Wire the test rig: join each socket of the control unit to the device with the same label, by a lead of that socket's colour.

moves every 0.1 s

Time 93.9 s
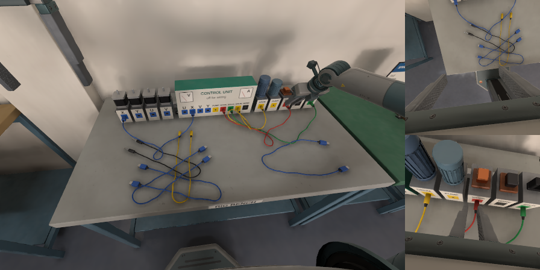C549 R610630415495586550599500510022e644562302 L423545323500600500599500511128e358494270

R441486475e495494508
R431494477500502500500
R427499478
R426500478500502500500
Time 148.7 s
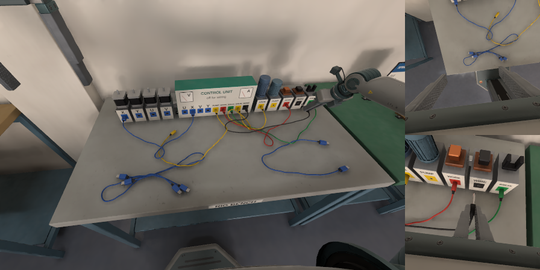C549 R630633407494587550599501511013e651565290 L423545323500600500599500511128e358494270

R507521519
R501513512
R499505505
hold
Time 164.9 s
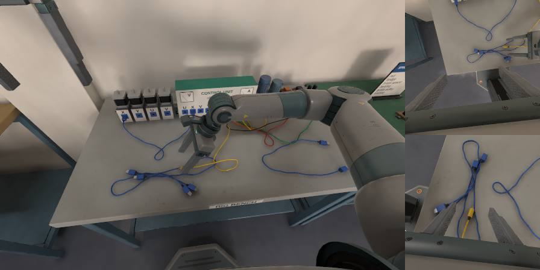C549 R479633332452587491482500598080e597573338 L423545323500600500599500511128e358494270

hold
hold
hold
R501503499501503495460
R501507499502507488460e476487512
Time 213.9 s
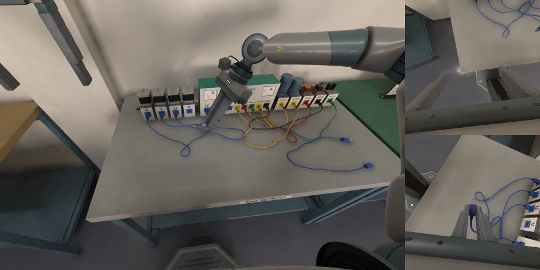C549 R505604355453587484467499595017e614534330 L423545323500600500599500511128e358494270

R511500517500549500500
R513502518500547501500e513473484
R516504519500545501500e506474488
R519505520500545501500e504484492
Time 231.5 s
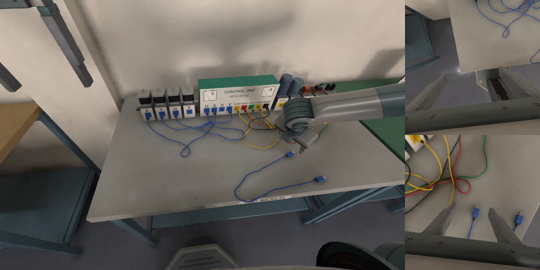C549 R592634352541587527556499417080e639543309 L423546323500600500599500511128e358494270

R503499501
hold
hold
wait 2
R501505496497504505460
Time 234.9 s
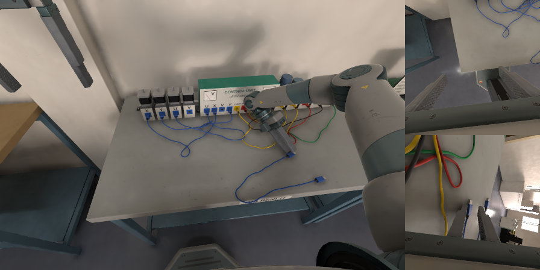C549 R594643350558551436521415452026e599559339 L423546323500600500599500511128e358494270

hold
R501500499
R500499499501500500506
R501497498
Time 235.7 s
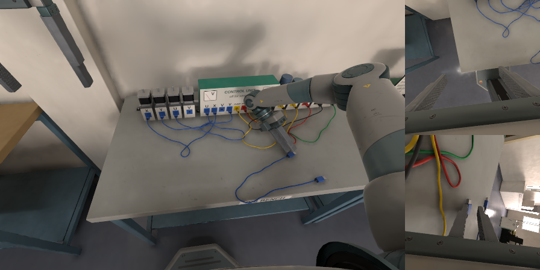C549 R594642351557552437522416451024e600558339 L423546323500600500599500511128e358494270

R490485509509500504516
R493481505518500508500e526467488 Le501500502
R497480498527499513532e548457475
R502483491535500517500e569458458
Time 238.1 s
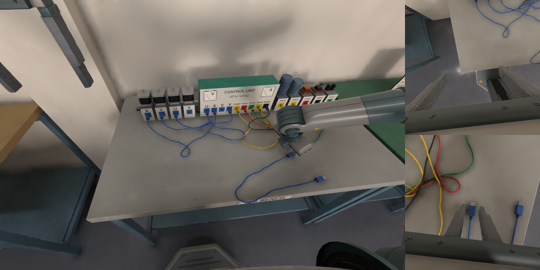C549 R594643348546587519538500408032e637549312 L423546323500600500599500511128e358494270

R500520498
R499513499
R499506499500500500468
R500501499
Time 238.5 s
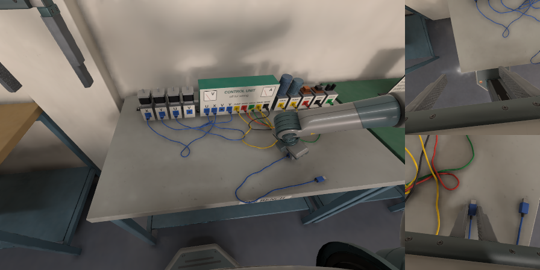C549 R594647348546587518538500407017e636552313 L423546323500600500599500511128e358494270

hold
hold
R500497499
R500486499
R499471500
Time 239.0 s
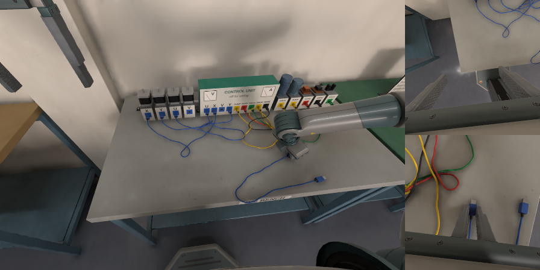C549 R595647348546587518538500407017e637552313 L423546323500600500599500511128e358494270

R493456503500497500500e500479498
R485449509500494500500e495474503
R469454519500487499500e483472516
R455463528500480499500
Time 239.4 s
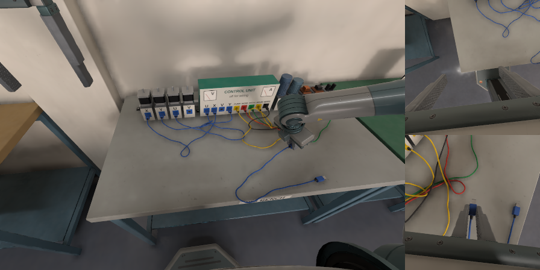C549 R590631351545587521544500410017e636543313 L423546323500600500599500511128e358494270

R444473534500475499500
R438478537500473500500
R435482535500473501500e460484530
R433486532500473501500
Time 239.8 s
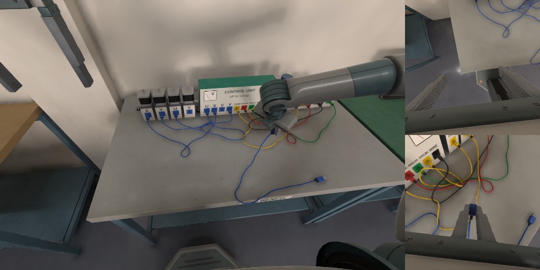C549 R570623364537587533568499427017e624538323 L423546323500600500599500511128e358494270

R430490527501473501500
R428494523501473501500e456496527
R426497518500474501500e454498526
R425499516500474501500e454497524
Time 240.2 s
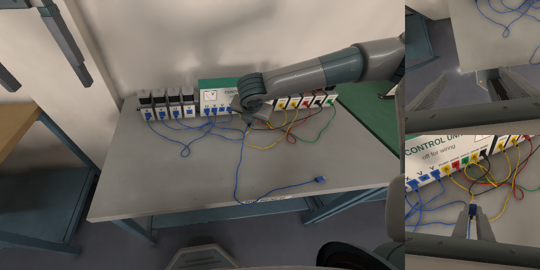C549 R549621372527587542586499448017e609535333 L423546323500600500599500511128e358494270

R425500514500474501500e453500522
R425501513500475501500e454501520
R426503515500476501500e454504518
R427506517500477501500e455506516
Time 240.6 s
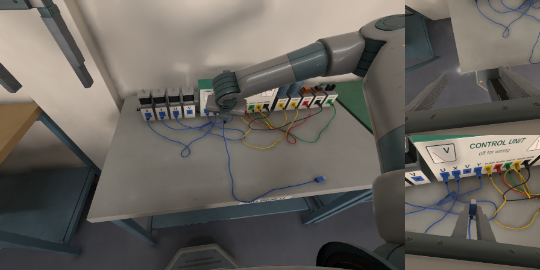C549 R521622378511587548598499479017e593534340 L423546323500600500599500511128e358494270

R430511522501479501500e454511515
R434515526501482501500e452516514
R439520531501485501500e454519512
R444524534500488501500
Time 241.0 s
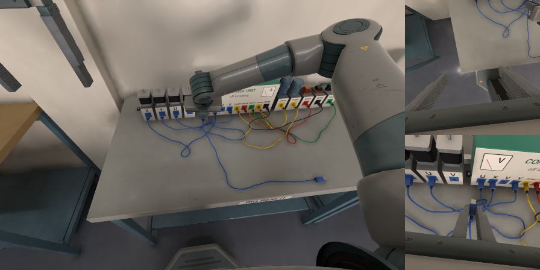C549 R500625385501587549600499499017e577538345 L423546323500600500599500511128e358494270

R456526534501491501500
R469527531501494501500
R483525526
R493522521
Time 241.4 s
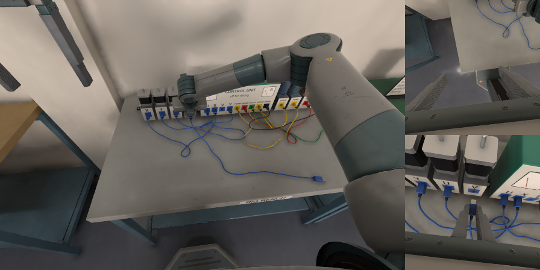C549 R484635398496587549599499510017e565546347 L423546323500600500599500511128e359494270

R500515514
hold
hold
hold
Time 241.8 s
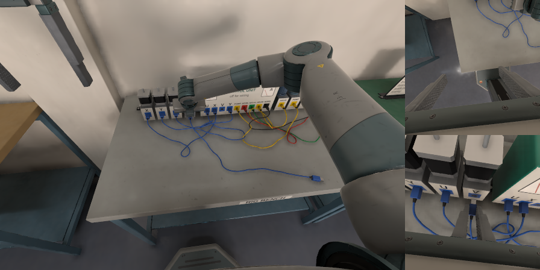C549 R484639401495587549599500510017e564549348 L423546323500600500599500511128e358494270

hold
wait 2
R502499499
R503499499
hold
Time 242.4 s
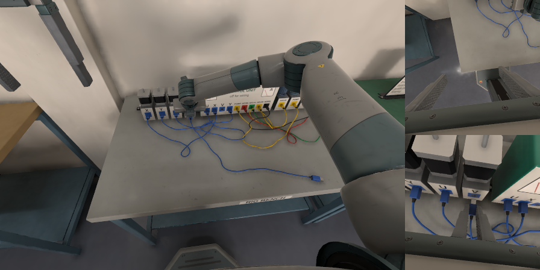C549 R484639401495587549599500510017e564549348 L423546323500600500599500511128e358494270

hold
hold
R500497501
R499496502501499500500
R498496501
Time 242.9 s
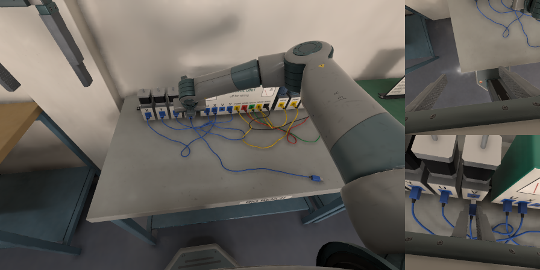C549 R484639402495587550599500510017e564549348 L423546323500600500599500511128e358494270

R499497500
R500498501
R501499504
R501499506
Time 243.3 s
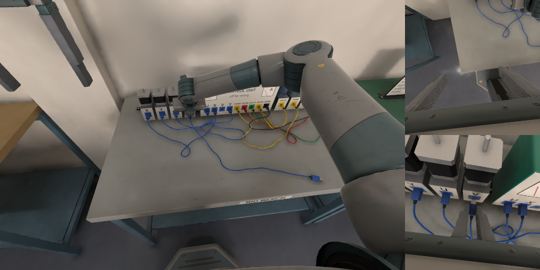C549 R484638403495586550599499511017e564549348 L423546323500600500599500511128e358494270

R500500507
R499499510
R499499513e494501500
R499498518e493501500
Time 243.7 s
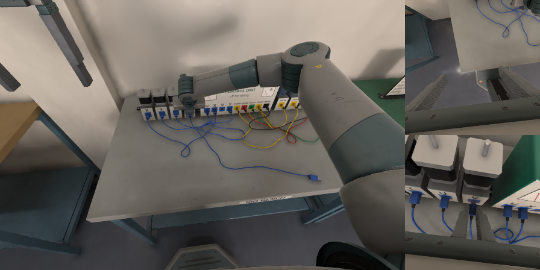C549 R483638406495587549599499511017e563550348 L423546323500600500599500511128e358494270

R499498521e493503500
R499498519e494503500
R500498515
R501498506504500501500
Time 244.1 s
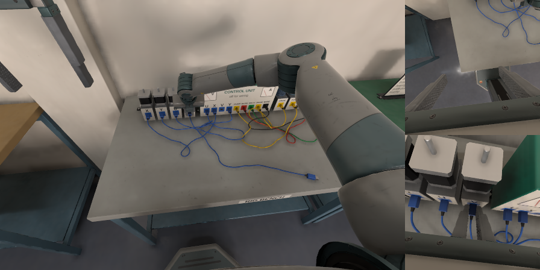C548 R483639409495588548599499511017e561550349 L423546323500600500599500511128e358494271

R502499499
R502499497
hold
hold
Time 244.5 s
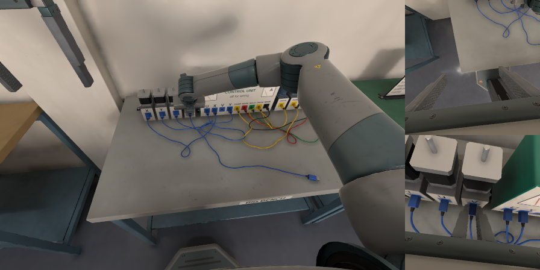C549 R483639407495586550599500511017e562550348 L423546323500600500599500511128e358494270

hold
hold
hold
R501498498500500500510
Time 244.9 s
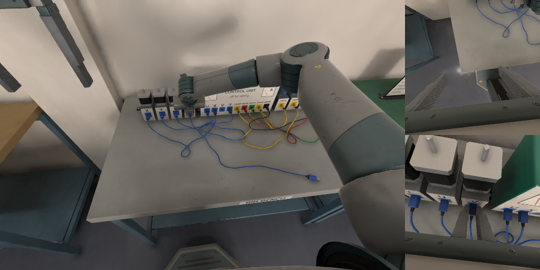C549 R483639407495586550599500511017e563550348 L423546323500600500599500511128e358494269

hold
hold
hold
R501493496
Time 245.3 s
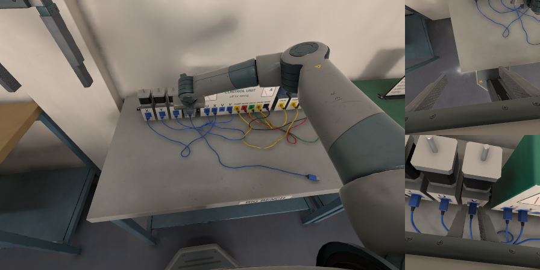C549 R483639407495586550599500511027e562550348 L423546323500600500599500511128e358494270

R502482489
R510472480500502500500
R524470472499507500500e522478497
R541476466499513500540e529480496
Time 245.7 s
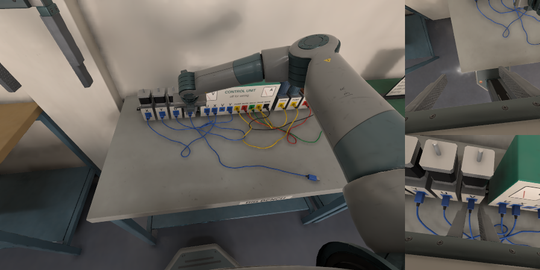C549 R485633402495586550600499510027e567544347 L423546323500600500599500511128e358494269

R556486464499518500540e537484494
R565494463500521500540e539491493
R569499462500522500518e543494491
R570499462499523500500
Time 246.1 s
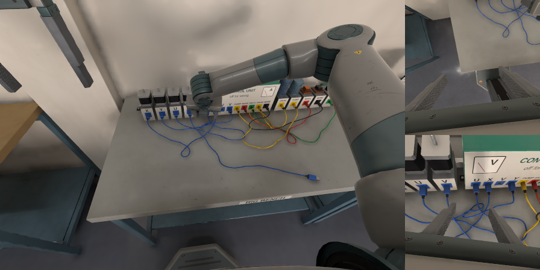C549 R505628389506586550599500487081e580540345 L423546323500600500599500511128e358494270

R570499462499523500500
R571499462499524499500
R571500461499524499500e541500486
R570500461499524499500e542500484
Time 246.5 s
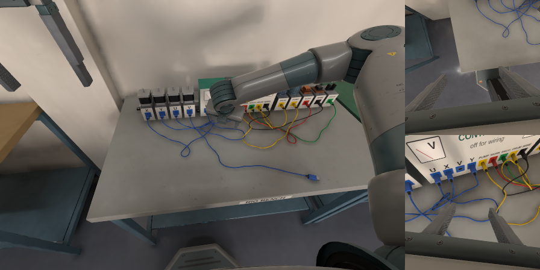C549 R528628376519587546592501461081e595539340 L423546323500600500599500511128e358494270

R570500461500524499500e543501482
R570500461500524499500e545503479
R570500461500524499500e547503476
R570500461499523499500e546505473
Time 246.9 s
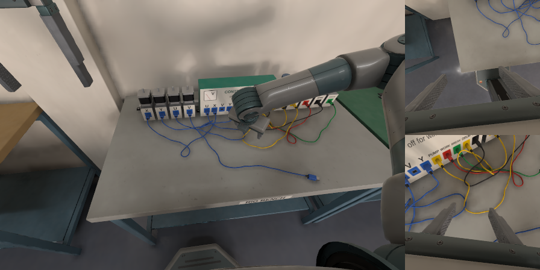C549 R549628365530587540580501440081e610540333 L423546323500600500599500511128e358494270

R570500460499523499500e549504469
R570500460499524500500e548504465
R569500460500524500500
R568501459500525499500
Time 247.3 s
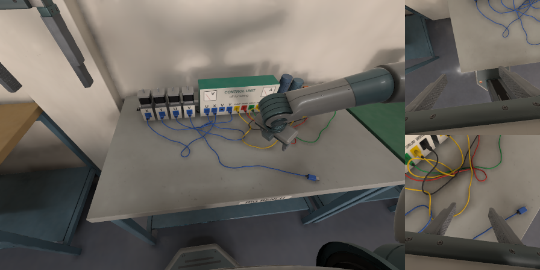C549 R575628350540587529558501419081e628542321 L423546323500600500599500511128e358494270

R566502457499527499500
R562505452499532499500e539509458
R556509447499538499500
R546511448500540499500
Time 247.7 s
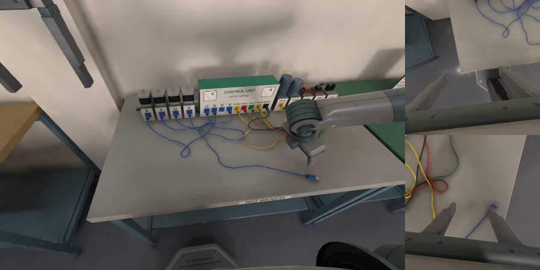C549 R596630335548587513526500403081e642545306 L423546323500600500599500511128e358494270

R535511455500536499500
R522508468500526499500
R511504482500515499500
hold
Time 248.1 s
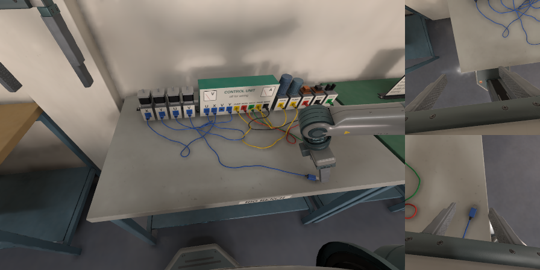C549 R606633323550587496491500400081e648549297 L423546323500600500599500511128e358494270

hold
hold
hold
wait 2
R499499499
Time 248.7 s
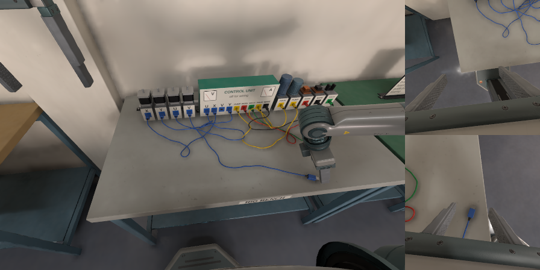C549 R606633322550586495490500401081e648549297 L423546323500600500599500511128e358494270

R498500499
hold
hold
hold
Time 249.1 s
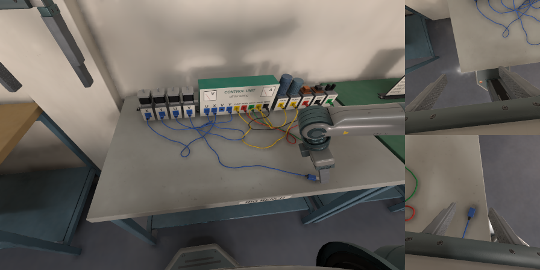C549 R605634322550586495490500401081e648549298 L423546323500600500599500511128e358494270

R499508499500500501460
R499517499500499501460
R499525499500499501478
R500528499
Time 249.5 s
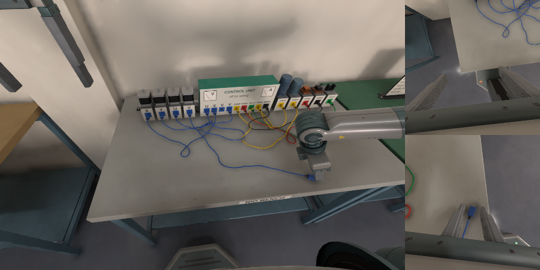C549 R605638322550587495491500400038e647551299 L423546323500600500599500511128e358494270

R500526499e496518504
R500522499500500500500e498519502
R499514499e498514502
R499507499500500500462
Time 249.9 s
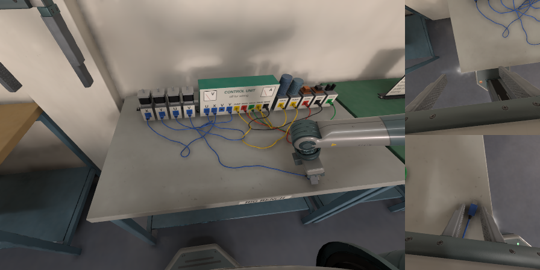C549 R605647322549587495490499400024e646556300 L423546323500600500599500511128e358494270

hold
hold
hold
R500497499
R500486499
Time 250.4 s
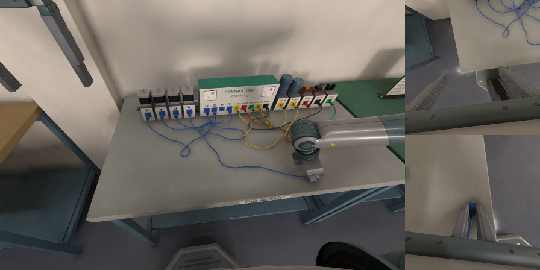C549 R605647322550587495491499400017e646557300 L423546323500600500599500511128e358494270

R499471500500499500500
R495456506500496500500
R489450513500491500500e498477504
R478455528500481500500
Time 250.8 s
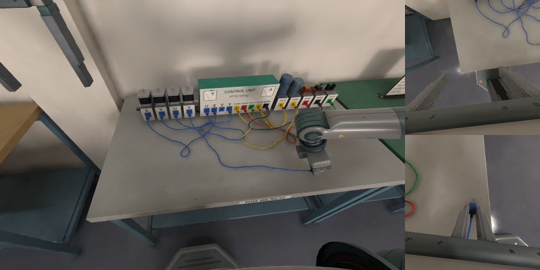C549 R604635324549587497495500400017e647552298 L423546323500600500599500511128e358494270

R468465543500472499500
R459475553500465499500
R455480558501463500500e471486534
R452485558501462501500e471484531
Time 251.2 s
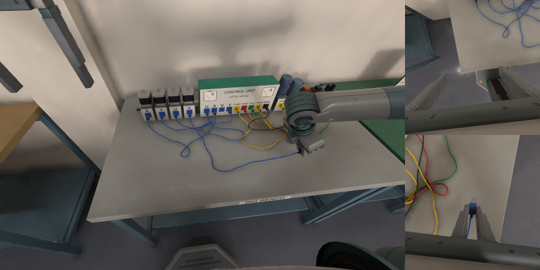C549 R594626338548587512525499403017e639547309 L423547323500600500599500511128e358494270

R450488557501462501500
R447494554501463500500
R444500552501464500500
R442505550501466501500
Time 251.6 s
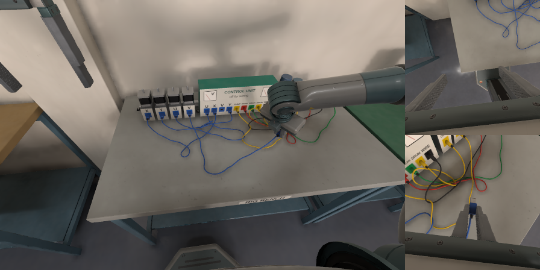C549 R574623360537587533568499427017e630543319 L423546323500600500599500511128e358494270

R441508549501467501500e470500525
R441510548501467501500e471501523
R441510547501467501500e472502521
R440510546501467501500e472504520
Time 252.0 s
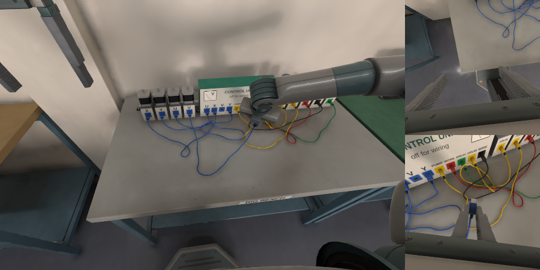C549 R555626377521587545591499458017e619543327 L423546323500600500599500511128e358494270

R440511546501467501500e472506519
R441511545501468501500e472505518
R444512544500470501500
R454515541501475501500
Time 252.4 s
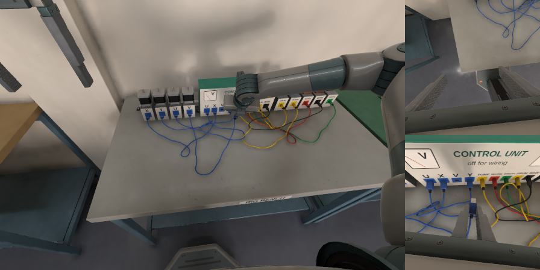C549 R535629393503587549600499494017e609544334 L423546323500600500599500511128e358494270

R466519536501482501500
R481522529501490501500
R491521522
R498515513
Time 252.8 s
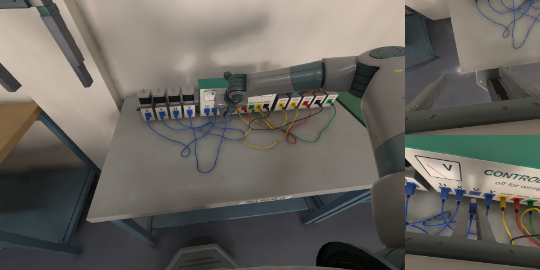C549 R526635403495587549599500510017e602549338 L423546323500600500599500511128e358494270

hold
hold
hold
hold
hold
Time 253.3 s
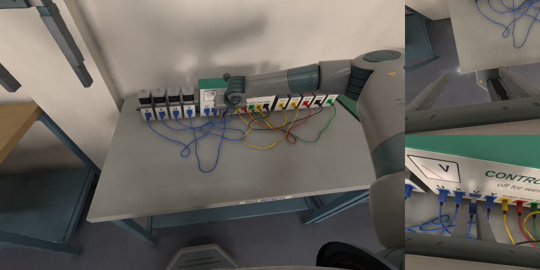C549 R525638406495587550599500510017e602550338 L423546323500600500599500511128e358494270

hold
R502499500
hold
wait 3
R500499500
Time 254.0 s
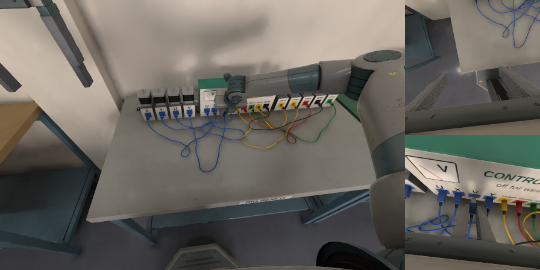C549 R526638406495587550599500510017e602550338 L423546323500600500599500511128e358494270

R500500501
R500500502
R500499503
R499499504
